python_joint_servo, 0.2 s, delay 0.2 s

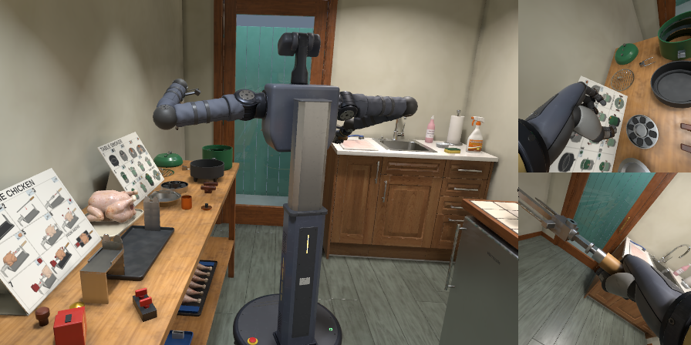R joints 42 92 -69 125 16 -37 88, 478 -392 191, 30 7 -95, 94 -17 28, 0, tips 41 77 94, 20 40 66, 7 38 66, -10 34 61, -20 33 60. L joints 124 106 -106 122 68 -80 38, 399 508 329, 0 0 -100, -92 -39 0, 30, tips 15 -16 125, 15 -78 126, 6 -43 74, -10 -40 66, -22 -39 60. Torso joints 818. Base. Camera -1444 550 613, 93 -24 -27, -24 -97 4
right.servo_j([0.739, 1.608, -1.204, 2.184, 0.281, -0.644, 1.529])
right.gripper.move(0.000)
right.move_thumb(0.041, 0.077, 0.094)
right.move_index(0.020, 0.040, 0.066)
right.move_middle(0.007, 0.038, 0.066)
right.move_ring(-0.010, 0.034, 0.061)
right.move_little(-0.020, 0.033, 0.060)
left.servo_j([2.164, 1.851, -1.854, 2.121, 1.185, -1.391, 0.670])
left.gripper.move(0.030)
left.move_thumb(0.015, -0.016, 0.125)
left.move_index(0.015, -0.078, 0.126)
left.move_middle(0.006, -0.043, 0.074)
left.move_ring(-0.010, -0.040, 0.066)
left.move_little(-0.022, -0.039, 0.060)
torso.move(0.818)
base.move(0.000, 0.000, 0.000)

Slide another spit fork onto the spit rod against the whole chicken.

right.servo_j([0.739, 1.620, -1.206, 2.188, 0.279, -0.625, 1.547])
right.move_thumb(0.038, 0.082, 0.091)
right.move_index(0.020, 0.041, 0.062)
right.move_middle(0.007, 0.040, 0.062)
right.move_ring(-0.010, 0.035, 0.057)
right.move_little(-0.019, 0.035, 0.057)
left.servo_j([2.165, 1.859, -1.849, 2.129, 1.185, -1.395, 0.668])
left.move_little(-0.021, -0.039, 0.059)
base.move(0.072, -0.007, -0.209)
